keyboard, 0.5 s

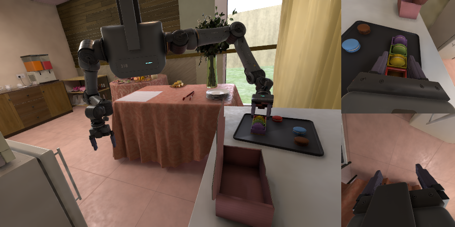R -424 456 749, 0 100 0, -99 0 -13, 94. L 402 334 695, -44 50 -74, -86 0 51, 54. Base. Camera 1184, -4 37 93, 99 11 0

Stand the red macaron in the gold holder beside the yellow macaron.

L> d14 r17 w14 i7 e7 l5
